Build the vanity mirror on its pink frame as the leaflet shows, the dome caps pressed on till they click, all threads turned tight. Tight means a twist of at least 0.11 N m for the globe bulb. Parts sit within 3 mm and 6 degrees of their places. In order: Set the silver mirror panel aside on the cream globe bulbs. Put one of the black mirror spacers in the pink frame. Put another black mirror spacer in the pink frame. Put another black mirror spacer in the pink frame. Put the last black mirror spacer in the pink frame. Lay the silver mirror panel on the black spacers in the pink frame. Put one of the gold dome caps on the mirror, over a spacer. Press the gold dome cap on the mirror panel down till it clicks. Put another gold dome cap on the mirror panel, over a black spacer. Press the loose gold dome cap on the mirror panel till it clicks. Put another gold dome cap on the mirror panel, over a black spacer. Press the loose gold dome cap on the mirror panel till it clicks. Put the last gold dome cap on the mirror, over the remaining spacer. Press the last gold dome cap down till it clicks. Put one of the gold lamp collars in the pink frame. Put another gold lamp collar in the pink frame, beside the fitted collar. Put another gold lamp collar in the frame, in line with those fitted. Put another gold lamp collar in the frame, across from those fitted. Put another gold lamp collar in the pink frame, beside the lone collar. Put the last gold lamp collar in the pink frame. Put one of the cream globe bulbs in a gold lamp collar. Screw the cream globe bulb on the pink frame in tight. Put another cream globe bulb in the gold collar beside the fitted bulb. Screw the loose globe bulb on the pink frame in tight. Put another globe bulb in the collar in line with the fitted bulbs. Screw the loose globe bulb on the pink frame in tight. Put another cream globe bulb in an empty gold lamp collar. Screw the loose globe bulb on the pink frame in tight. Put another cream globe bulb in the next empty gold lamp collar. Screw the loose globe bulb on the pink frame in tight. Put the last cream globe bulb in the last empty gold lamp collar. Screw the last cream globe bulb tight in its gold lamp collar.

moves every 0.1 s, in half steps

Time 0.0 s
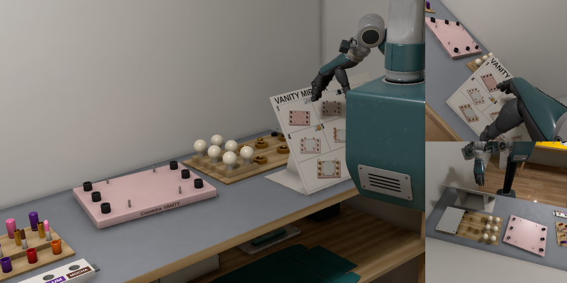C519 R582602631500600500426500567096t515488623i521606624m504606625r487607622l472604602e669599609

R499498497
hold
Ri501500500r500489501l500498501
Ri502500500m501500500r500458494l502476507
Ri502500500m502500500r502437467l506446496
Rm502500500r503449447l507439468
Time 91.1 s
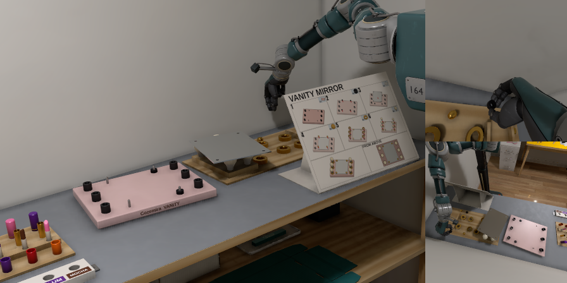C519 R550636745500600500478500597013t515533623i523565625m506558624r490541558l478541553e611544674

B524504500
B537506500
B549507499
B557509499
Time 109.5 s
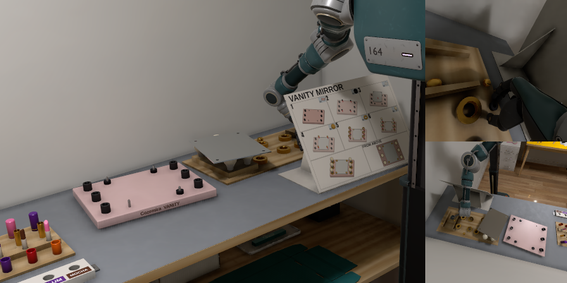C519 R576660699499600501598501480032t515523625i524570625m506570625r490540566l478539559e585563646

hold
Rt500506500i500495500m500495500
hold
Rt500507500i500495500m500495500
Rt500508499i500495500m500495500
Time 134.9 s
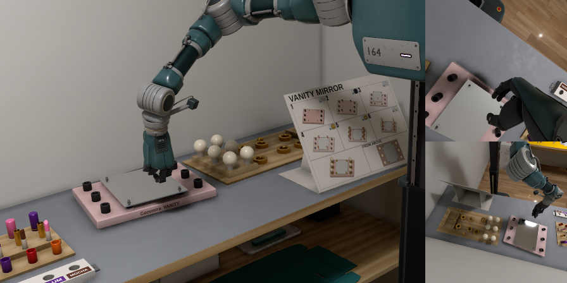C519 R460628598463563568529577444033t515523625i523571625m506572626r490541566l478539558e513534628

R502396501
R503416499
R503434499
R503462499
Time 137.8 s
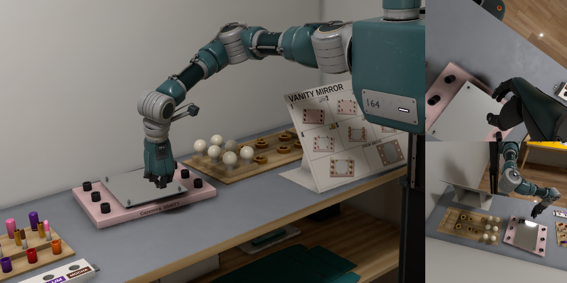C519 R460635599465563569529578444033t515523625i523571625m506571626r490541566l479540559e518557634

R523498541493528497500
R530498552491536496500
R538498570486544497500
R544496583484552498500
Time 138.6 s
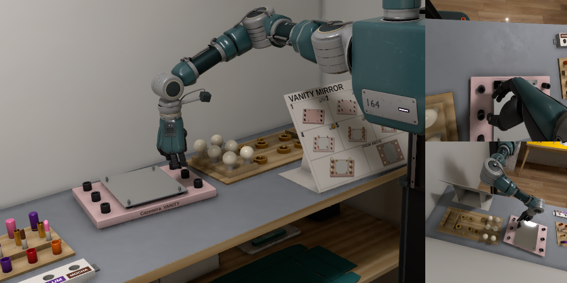C519 R477635629513577562484563424033t515523625i523571625m506571626r490541566l479540559e540549647

R559498605482566508500e581482528
R559496610484568509500
R558496607483566511500
R558498607485566511500
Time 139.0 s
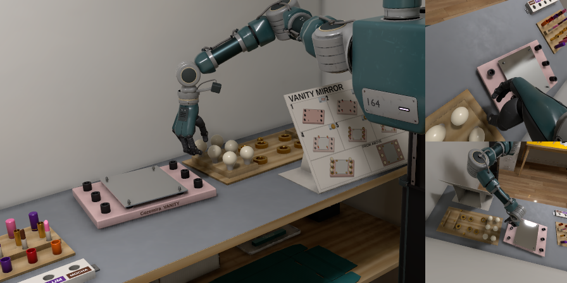C519 R489635650533585540446552434033t515523625i523571625m506571626r490541566l479540559e557545653

R559498605488566515500
R561498606490568515500
R563498605491568518500
R563500605493566519500
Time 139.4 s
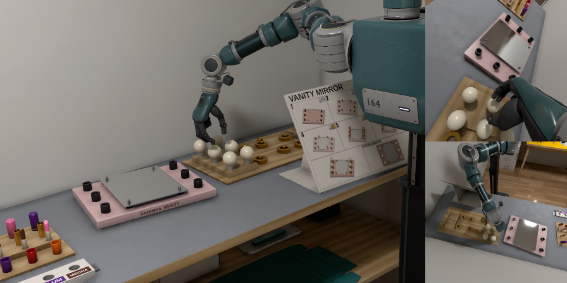C519 R501635671537592515416540464033t515523625i523571625m506571626r490541566l479540559e574546654

R561502604495566519500
R562502602497566518500
R563504600502566518500
R563504600504566518500
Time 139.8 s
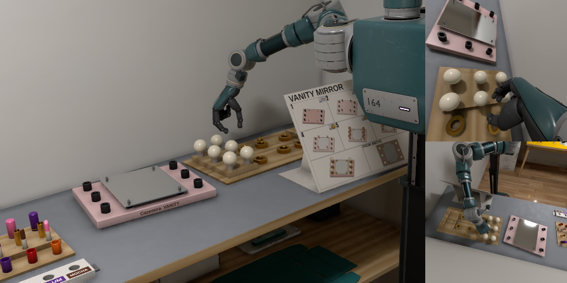C519 R513636692527596498404527506033t515523625i523571625m506571626r490541566l479540559e587549653

R563508600506568519500
R563510600508568518500
R562516598511566517500
R561520595511564515500
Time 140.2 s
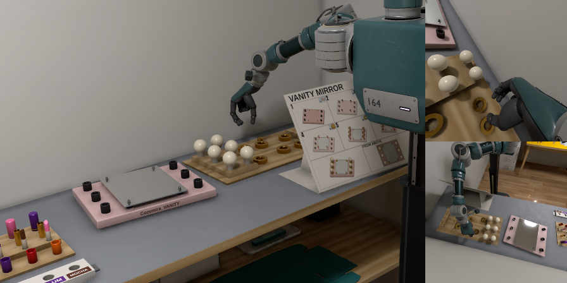C519 R526638713512599493415514551033t515523625i523571625m506571626r490541566l479540559e594553652

R556526589512560513500
R550532578513556511500
R536540558512542509500
R524546539509528505500
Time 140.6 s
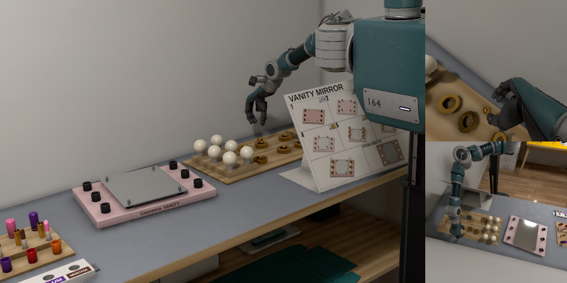C519 R536645730501600497440503580033t515523625i523571625m506571626r490541566l479540559e593557652

R512546519506516502500
R502536505
R498520495
hold
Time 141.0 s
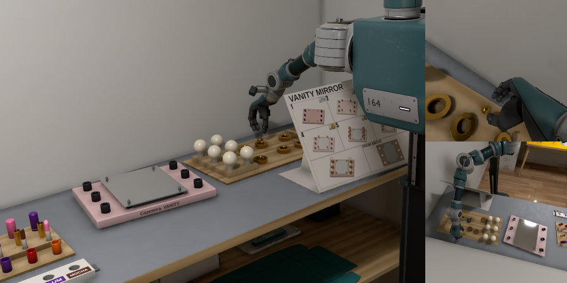C519 R537653733499600499446500584033t515523625i523571625m506571626r490541566l479540559e590564652

hold
hold
hold
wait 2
R496496494
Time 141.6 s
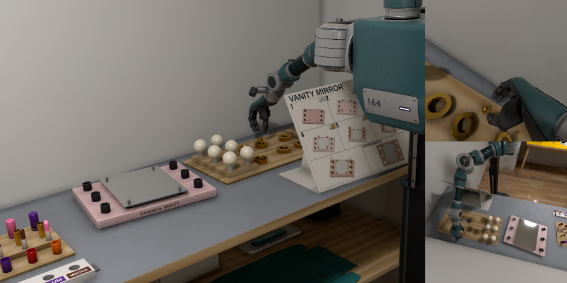C519 R537653733500600500446500584033t515523625i523571625m506571626r490541566l479540559e590564652

R496496492e491498501
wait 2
R498498495
hold
R498496495
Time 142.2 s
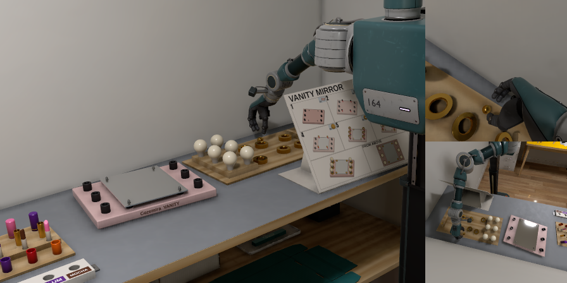C519 R537653733500600500446500584033t515523625i523571625m506571626r490541566l479540559e589562653

R500486496500504500500
R500478496500510500500
R500478496501520498500
R496490494501528498500
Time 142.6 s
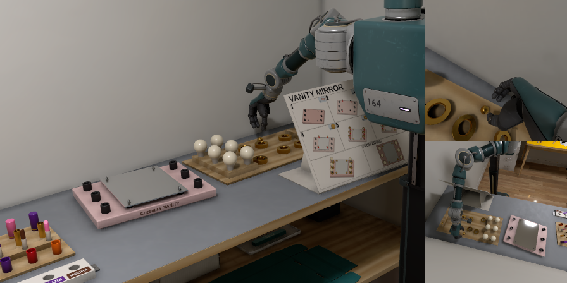C519 R537649733500600499454501589033t515523625i523571625m506571626r490541566l479540559e587556653

R498506495500522500500
R498518495
R501514496
hold
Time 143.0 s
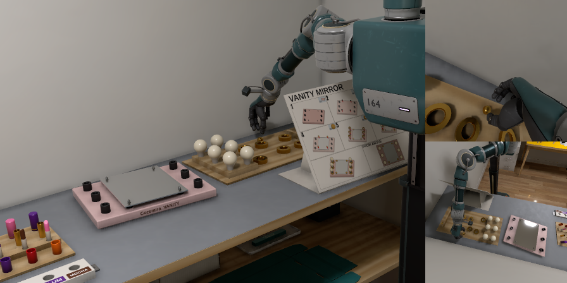C519 R537652733500600499460501592033t515523625i523571625m506571626r490541566l479540559e581553654

hold
hold
hold
R500514494
R500528494
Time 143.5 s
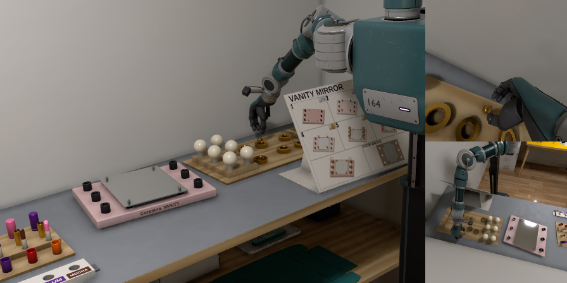C519 R537653733500600499460501592033t515523625i523571625m506571626r490541566l479540559e581554654

R498536493e494544498
R500532496e501550496
R500526496e507548494
R502516494e508538495
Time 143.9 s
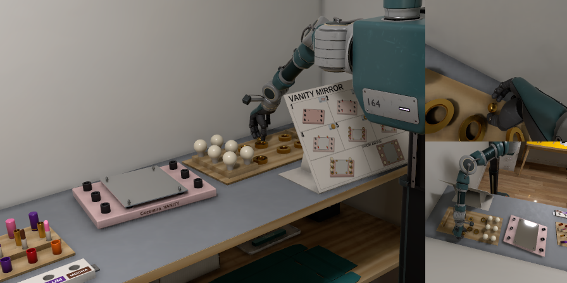C519 R536660732500600499460501592033t515523625i523571625m506571626r490541566l479540559e582562654

R500506494e498522499
R500504494501502498500e494514500
hold
hold
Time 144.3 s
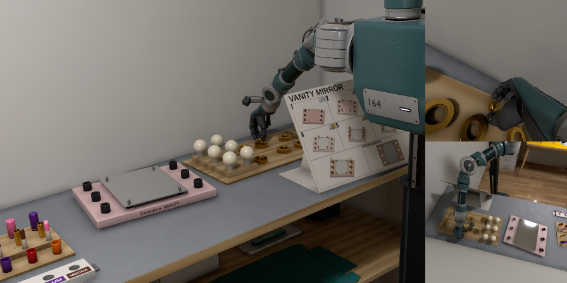C519 R537661732500600499461500592032t515523625i523571625m506571625r490541566l479540559e582563654

hold
Rt500505500i500496500m500495500
hold
Ri500496500m500495500
Rt500507500i500496500m500495500
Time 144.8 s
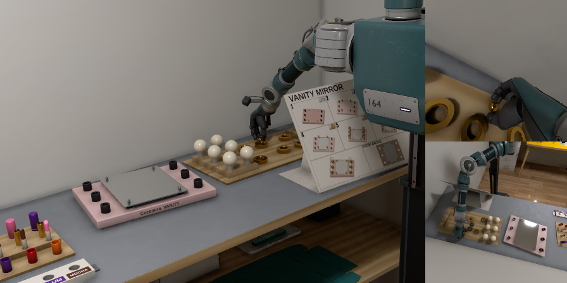C519 R537661732500600499461501592027t515525625i523567625m506566625r490541566l479540559e582563654

Ri500496500m500495500
Rt500507499i500496500m500495500
Rt500509499i500496500m500494500
R499504497t500509499i500496500m500495500
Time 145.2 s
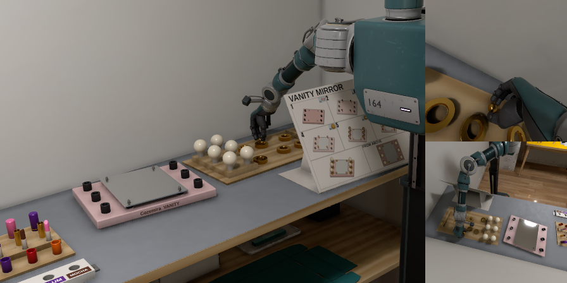C519 R537661732500600499461501592021t515526625i523563625m506561626r490541566l479540559e582563654

Rt500509499i500495500m500494500
Rt500503499i500495500m500499499
Ri500495500m500500499
Rt500509498i500499499m500497498r500500499
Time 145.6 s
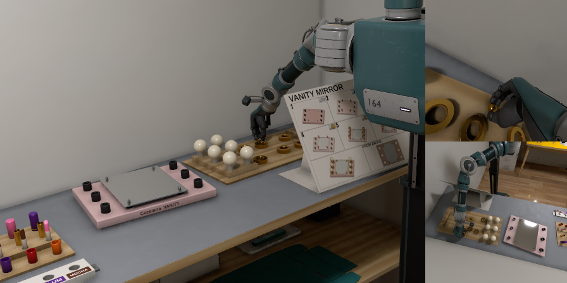C519 R537661732500600499461501592016t515527625i524558626m506559626r490541566l479540559e582563654

Rt501513497i500498499m500494498r500500497l500500499
Rt501515497m500493498l500500497
R500496496i499497499r500500497
R500482496m499494498r500500497e516500497
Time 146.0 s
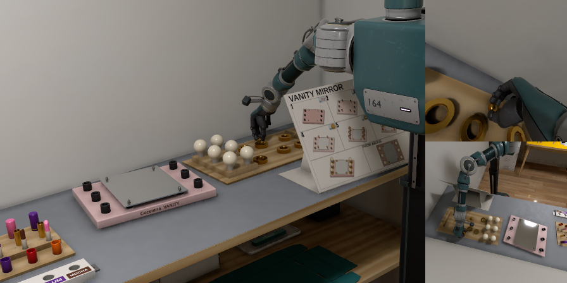C519 R537661732500600499461501592015t515528625i524558625m507558626r490541564l479540557e582563654

R498460495r500500497l501501498e519484501
R496434492502498501500i499496498m499492497r500500497l501501498e516458502
R478422479502496501500
R451422460500492500500r500500497l500500498
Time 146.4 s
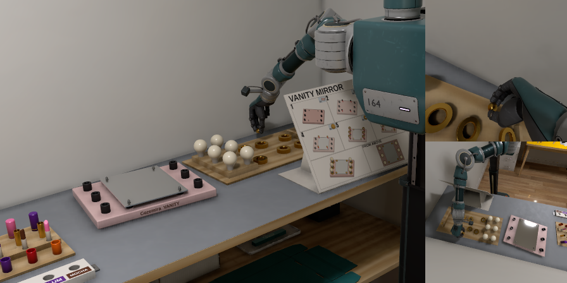C519 R535650731500600500460500592014t515529625i523559625m506559626r490541560l479541554e585553654

R424434440500488500500
R406450426500484500500
R396468418500484500500r500501498l500501498
R393482415499482502500
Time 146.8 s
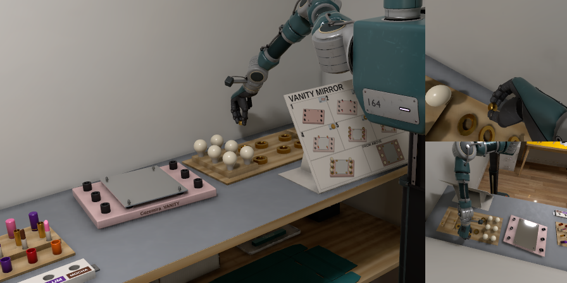C519 R518639718501600500451501587014t515529625i523559625m506559626r490541558l479541552e577538653

R393490415499482502500
R393494415499482502500r499501499e445498499
R391498414500482500500
R392500413500482500500
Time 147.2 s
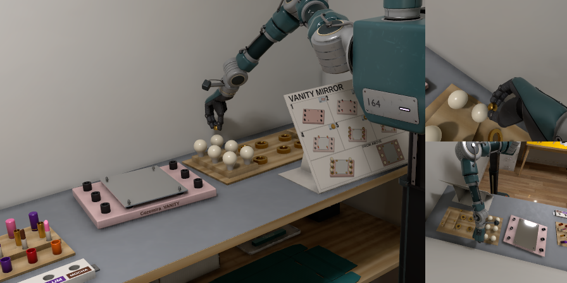C519 R496638702500600499440501580014t515529625i523559625m506559626r490542556l478541551e567536652

R391500414500482500500
R393500415500484500500
R392500417500482500500
R390500416500482500500
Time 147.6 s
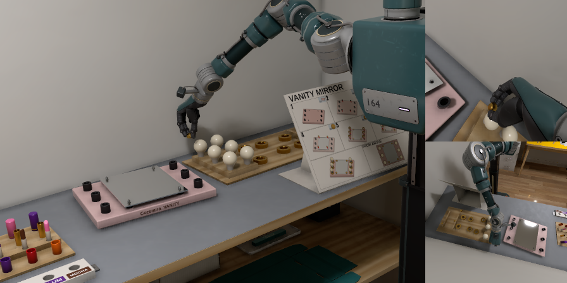C519 R477638687500600499432501574014t515529625i523559625m506559626r490542556l478541551e555539651

R392498417500482500500
R392498417499482502500
R392498417499482502500e429540478
R392500417499482502500e425544472
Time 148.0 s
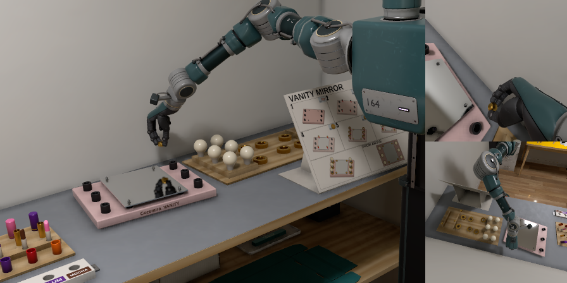C519 R452638669500600499422501563014t515529625i523559625m506559626r490542556l478541551e542545648

R392500417502482501500e417546465
R394502418502482501500e414546455
R396504418499484502500
R402510425500484500500
